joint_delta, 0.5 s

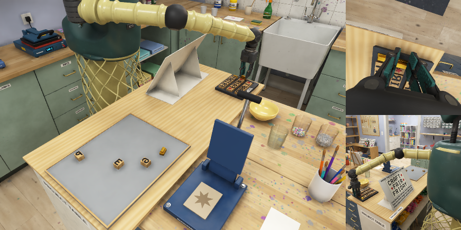R joints 92 -20 63 49 111 71 -26, 774 385 55, 0 -1 -100, 100 1 0, 25. Torso joints 756. Base. Camera 1296 -905 770, -51 60 -62, 76 65 0

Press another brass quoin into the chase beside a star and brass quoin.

R533510461572465435566491 B500500500
